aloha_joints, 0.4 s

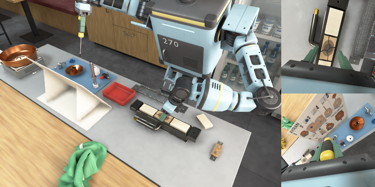R joints 145 83 -88 122 100 -101 -111, 394 -408 380, 33 1 -95, -46 -87 -16, 29. L joints 81 41 -73 118 -108 79 -18, 405 103 79, -1 -31 -95, -100 0 1, 63. Torso joints 439. Base. Camera 1006 387 802, -60 -43 -67, -57 82 -1
[1.406, 0.722, -1.281, 2.059, -1.879, 1.375, -0.321, 0.58, 2.535, 1.448, -1.542, 2.125, 1.741, -1.770, -1.938, 0.26, 0.439, 0.000, 0.000, 0.000]

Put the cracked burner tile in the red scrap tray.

[1.379, 0.699, -1.302, 2.032, -1.918, 1.353, -0.323, 0.58, 2.535, 1.448, -1.542, 2.126, 1.741, -1.771, -1.938, 0.00, 0.439, 0.000, 0.000, 0.000]
